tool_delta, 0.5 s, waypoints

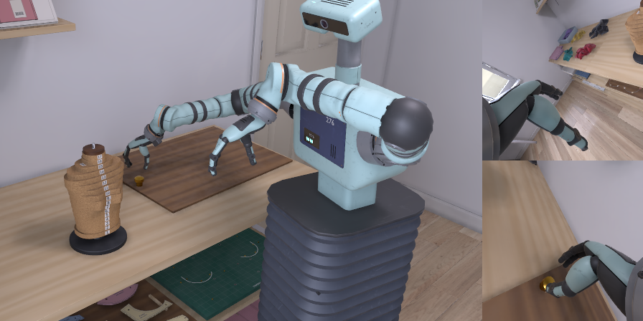R -290 813 1652, 0 100 0, -97 0 25, 43, tips 13 11 104, 18 67 105, 4 67 105. L 15 512 1065, 0 100 0, 86 0 51, 81, tips 13 10 103, 18 -89 104, 3 -90 105. Base. Camera 1668, 3 42 90, 100 -6 0

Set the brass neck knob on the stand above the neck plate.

R479501516500500500499t500500500i500500500m500500500 L500500500 B500500500
